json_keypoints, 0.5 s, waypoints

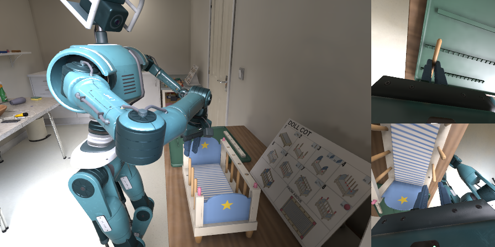R 349 -132 999, -12 17 -98, -77 -64 -2, 25. L 289 519 851, -1 -1 -100, 19 -98 1, 8. Base. Camera 360 -794 1352, -4 94 -35, 100 4 0
{"right": {"points": [364.1, -152.7, 1115.9, 366.8, -117.4, 999.1, 331.8, -146.5, 998.3]}, "left": {"points": [290.5, 520.7, 971.1, 291.5, 505.3, 851.3, 286.1, 533.2, 851.0]}, "base": [0.0, 0.0, 0.000]}

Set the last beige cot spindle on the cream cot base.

{"right": {"points": [374.4, -33.0, 1191.7, 400.8, 43.5, 1100.3, 377.7, 11.3, 1078.0]}, "left": {"points": [392.3, 392.1, 1048.1, 365.2, 346.3, 940.0, 354.1, 363.3, 937.5]}}
